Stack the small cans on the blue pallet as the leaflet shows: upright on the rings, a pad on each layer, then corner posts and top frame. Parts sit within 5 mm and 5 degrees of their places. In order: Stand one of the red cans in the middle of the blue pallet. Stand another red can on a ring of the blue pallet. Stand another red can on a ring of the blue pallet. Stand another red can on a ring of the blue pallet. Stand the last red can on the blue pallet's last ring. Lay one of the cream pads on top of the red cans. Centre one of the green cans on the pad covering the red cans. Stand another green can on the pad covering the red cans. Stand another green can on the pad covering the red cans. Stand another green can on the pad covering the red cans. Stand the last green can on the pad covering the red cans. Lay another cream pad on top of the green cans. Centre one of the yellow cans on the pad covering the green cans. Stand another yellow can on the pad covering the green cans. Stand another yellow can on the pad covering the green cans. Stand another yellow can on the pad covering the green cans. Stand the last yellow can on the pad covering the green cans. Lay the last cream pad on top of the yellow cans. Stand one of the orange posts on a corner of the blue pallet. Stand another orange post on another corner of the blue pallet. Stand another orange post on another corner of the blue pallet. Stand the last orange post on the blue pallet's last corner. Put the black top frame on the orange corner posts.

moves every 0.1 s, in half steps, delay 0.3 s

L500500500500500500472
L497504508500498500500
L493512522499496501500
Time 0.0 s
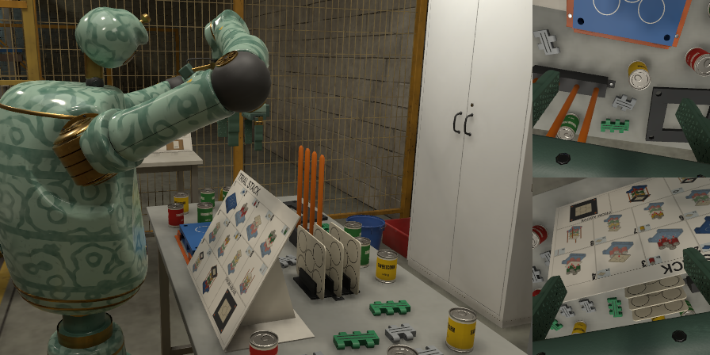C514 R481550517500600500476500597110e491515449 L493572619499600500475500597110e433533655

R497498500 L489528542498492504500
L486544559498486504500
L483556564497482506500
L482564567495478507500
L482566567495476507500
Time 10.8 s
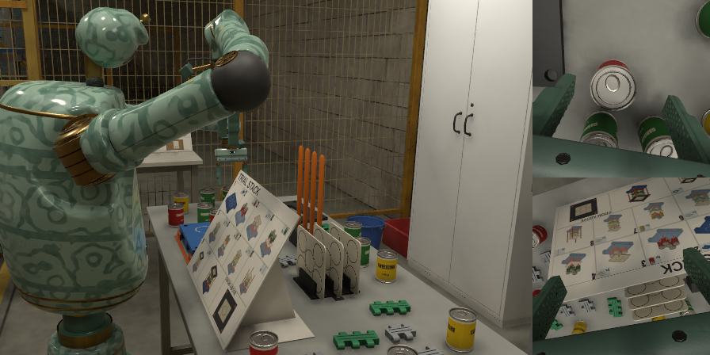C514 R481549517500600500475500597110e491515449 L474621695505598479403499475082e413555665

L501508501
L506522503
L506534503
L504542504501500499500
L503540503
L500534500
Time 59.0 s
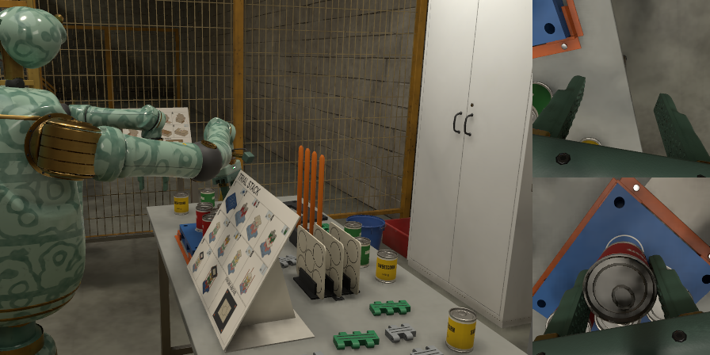C514 R480614604519598494465501406052e466565536 L416610637500600500401500513066e343554642

R500528500
R499526499
R499520499
R499514499
R499506499
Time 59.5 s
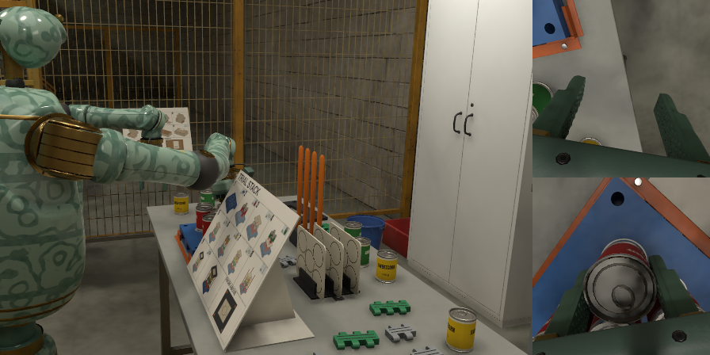C514 R481624605519598494465501406052e464570536 L416610637500600500401500513066e343554642

hold
hold
R500498500
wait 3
R499500499500500500514
hold
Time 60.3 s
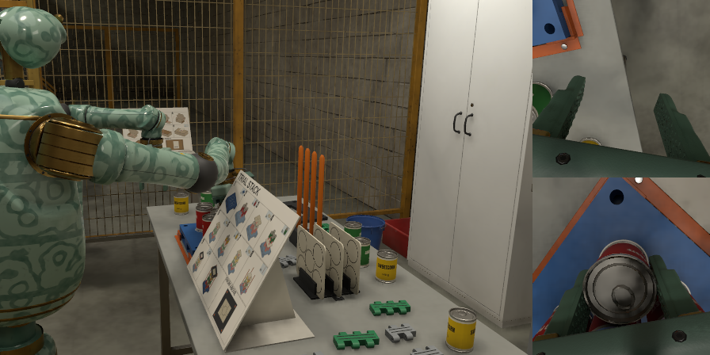C514 R481627605519598494465501406052e463572536 L416610637500600500401500513066e343554642

hold
hold
R500490500 L497498503
R500472500 L488494511
R499452499500504500500 L476490521
R499428499500510500500 L463486534
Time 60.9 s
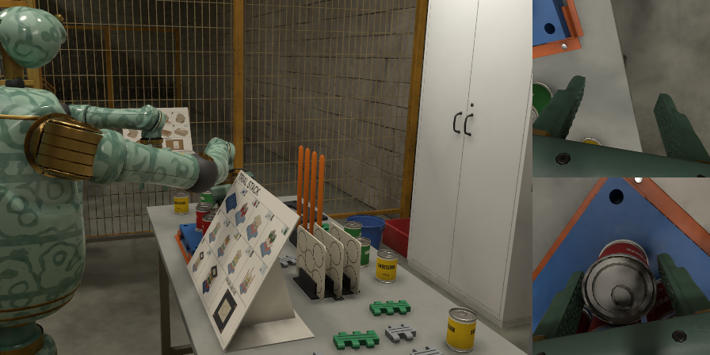C514 R480627605519598494465501406066e463572536 L416610637500600500401500513066e343554642

R500412497501520499500 L454482544
R502416496502534496500 L454484544
R503426494503546494500 L461488538
R505432493504552496500 L472490525
R508436490504552496466 L484494515
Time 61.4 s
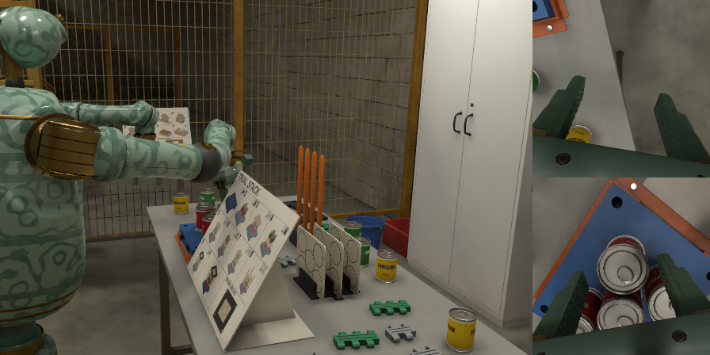C514 R480612604519598493457502410066e466564536 L408607644500600500401500513066e335552644

R509438489503552497500 L494496505
R511442488503552497500
R514444485503552494500
R516448482503550494500
R518450481504550496500
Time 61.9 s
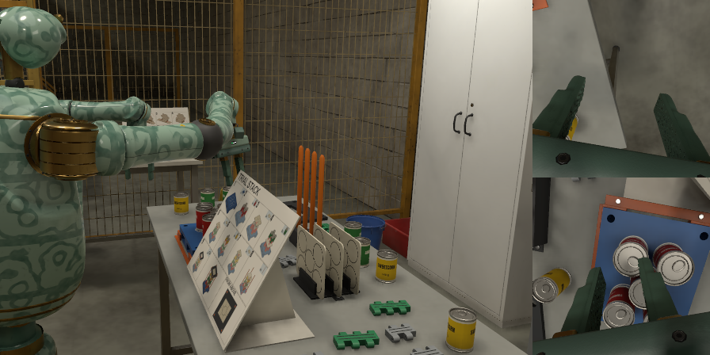C514 R482593602517598488421507440032e466551538 L402605651500600500401500513066e329551644

R520454477504552496500
R524458473504552496500
R525462474504552496500
R528466472503552494500
R530472470502550496500
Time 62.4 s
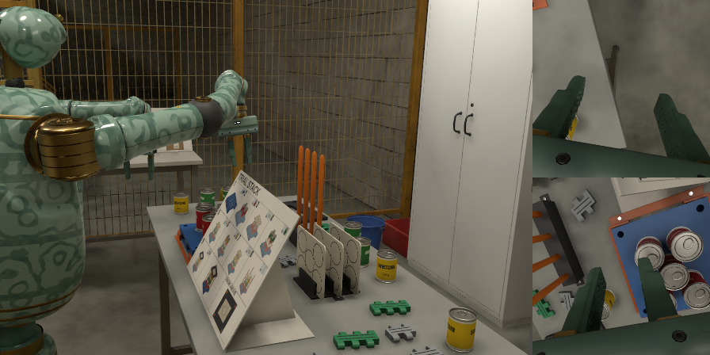C514 R487579598514598484402512486032e466539536 L402605651500600500401500513066e329551644

R531476469504550496500
R531480469504550496500
R534484466504552496500
R536488468504552496500
R534492466504550496500
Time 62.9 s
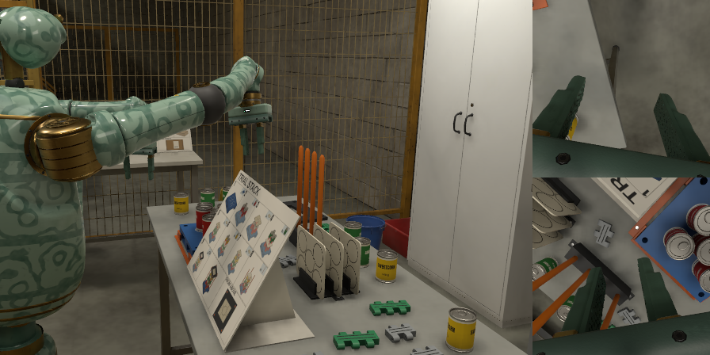C514 R495570590509598482408515535032e468531533 L402605651500600500401500513066e329551644

R534494466503550494500
R534496466503550494500
R536498468504552496500
R536502468504552496500
R536504468504550496500
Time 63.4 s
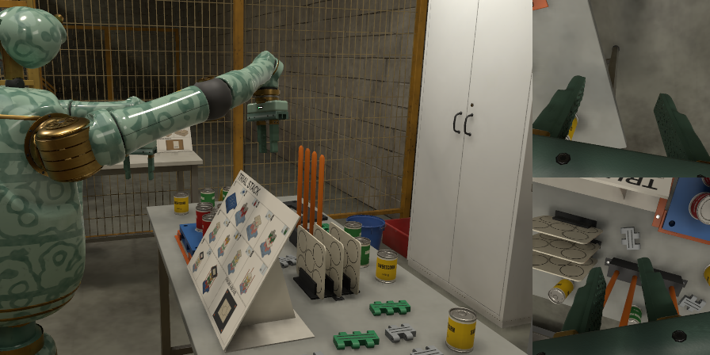C514 R505567581503598482437516576032e472528527 L402605651500600500401500513066e329551644

R536506465504550496500
R534508466504550496500
R536510468503550494500
R537512469503552494500
R536514468504552496500
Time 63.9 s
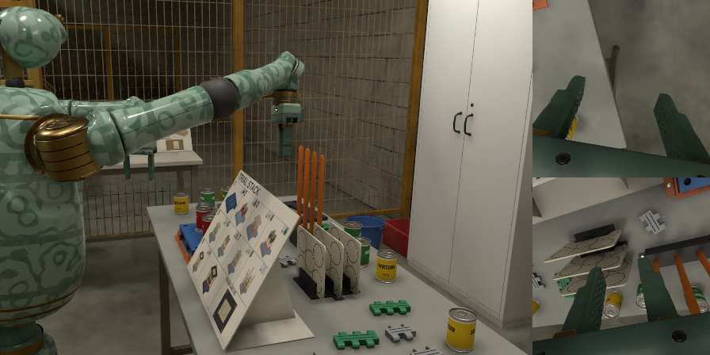C514 R515568572499599486482513597032e476528521 L402605651500600500401500513066e329551644

R537516466504550496500
R537520466505550493500
R536522468505550493500
R538526468504552496500
R537530469504550496500
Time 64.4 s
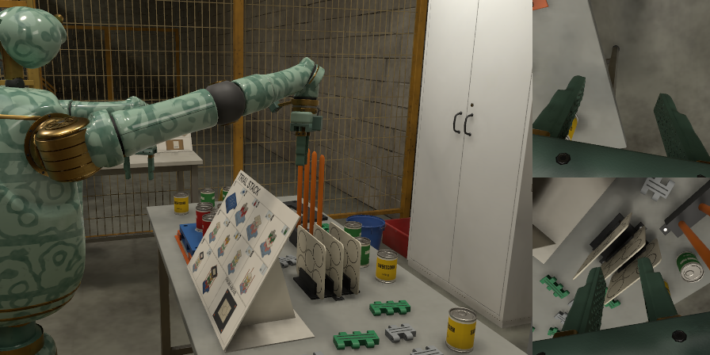C514 R526572564496600491531510595032e480530516 L402605651500600500401500513066e329551644

R537536469503550494500
R534542469503550494500
R531548472506552495500
R527556479506550495500
R522564483503544494500
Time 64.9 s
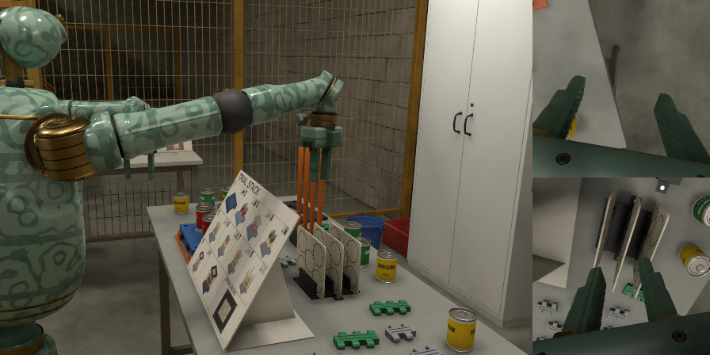C514 R537581555497600496573504568032e483534510 L402605651500600500401500513066e329551644

R515564487502532496500
R507550493501516499500
R503534497
hold
hold
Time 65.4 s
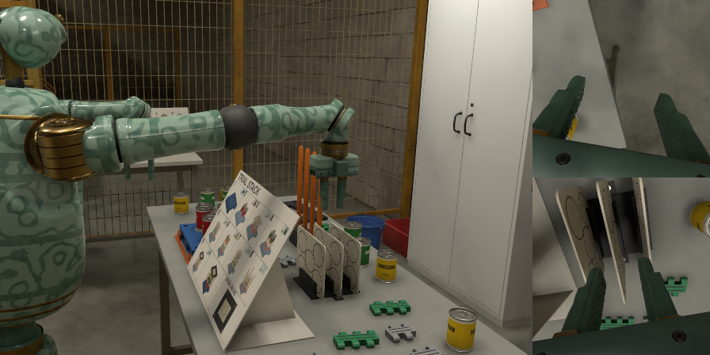C514 R544597549501600500595499531032e486542504 L402605651500600500401500513066e329551644

R497498500
hold
hold
R489500494
R475502487501500499500
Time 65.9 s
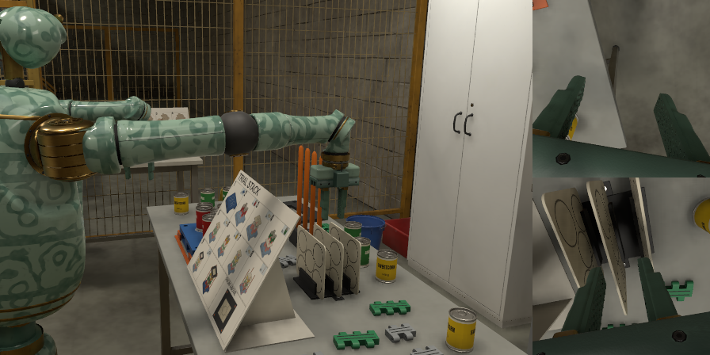C514 R544602549500600501596499529032e487544504 L402605651500600500401500513066e329551644

R460506480
R447514475
R450524478501500501500
R463532483
R479536489501500501500
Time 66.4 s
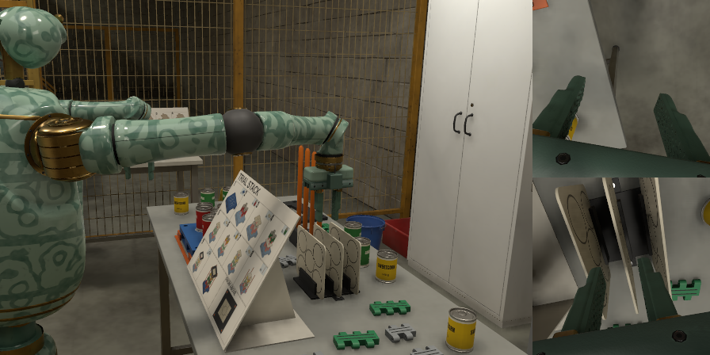C514 R539602547502600501596498529032e489541493 L402605651500600500401500513066e329551644

R493532495
R497530500
R500528500
R500520500
R499512499
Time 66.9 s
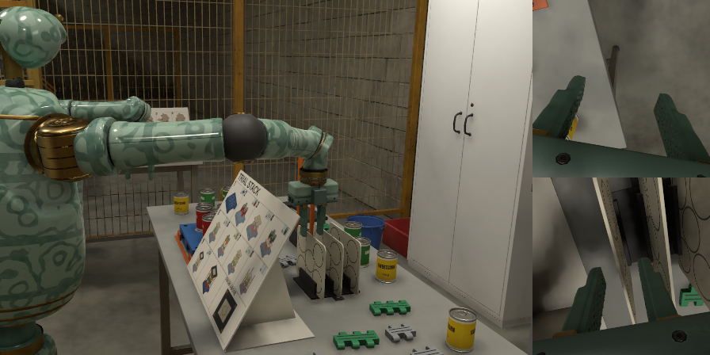C514 R531611543501600502596498529032e490543483 L402605651500600500401500513066e329551644

R499504499
hold
hold
R500500500500500500468
hold
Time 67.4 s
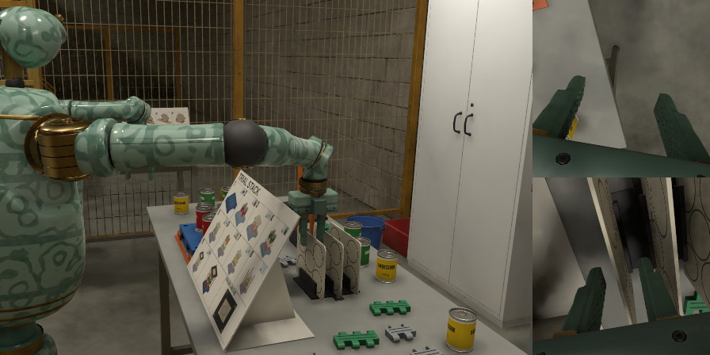C514 R531616543501600502596498529032e490545483 L402605651500600500401500513066e329551644

hold
hold
R500488500
R500468500
R500444500499498499500
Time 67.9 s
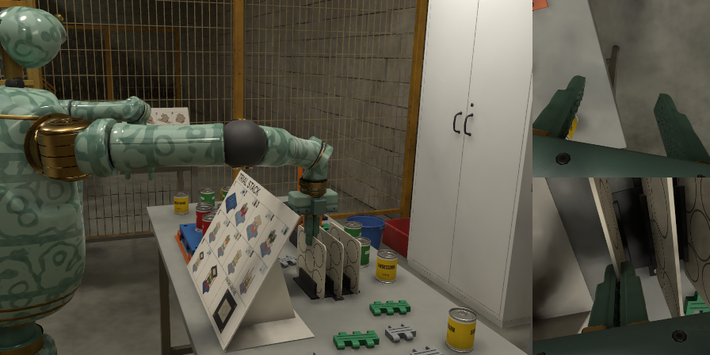C514 R531616543501600502596499529002e490546484 L402605651500600500401500513066e329551644

R500424500496496498500
R500418503490486498500
R497428506480470499500
R495436512473460500500
R496440520472458501500
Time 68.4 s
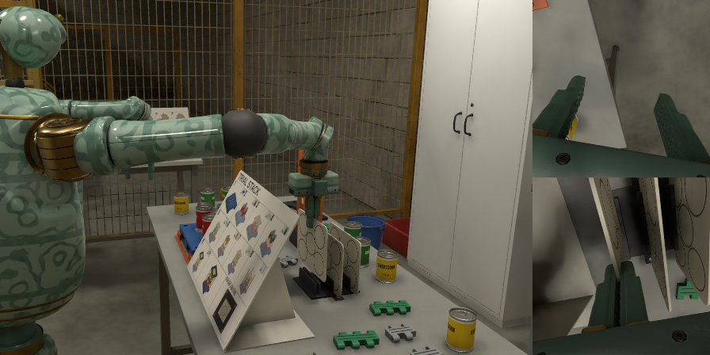C514 R531603543501600500595499532002e490541483 L402605651500600500401500513066e329551644

R495444521472458499500
R493446522473458497500
R495448524473458497500
R493450528473458497500
R491450529475456496500
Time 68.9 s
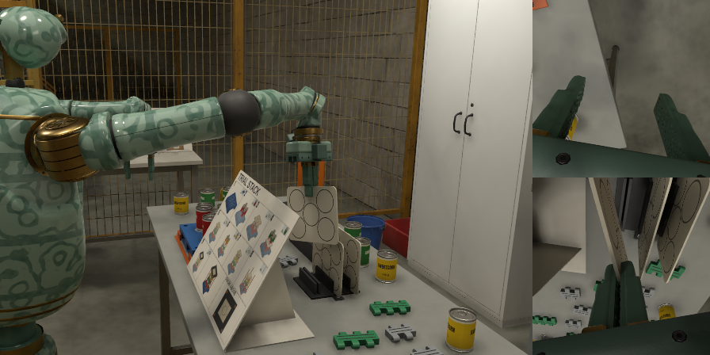C514 R530586548507597477576510564002e487533498 L402605651500600500401500513066e329551644

R491450529475456496500
R490452531475456496500
R490452533476456495500
R488454535476456495500
R485456537476456495500
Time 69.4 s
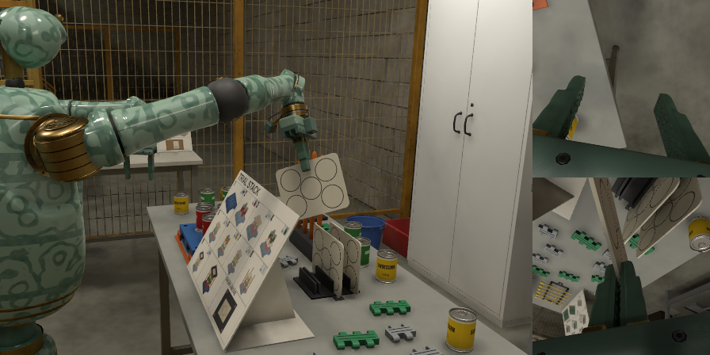C514 R528572555523589460545527585002e481528513 L402605651500600500401500513066e329551644

R484456539478456493500
R482456540481456493500
R479458543481456493500
R476460546479454492500
R472464547479454492500
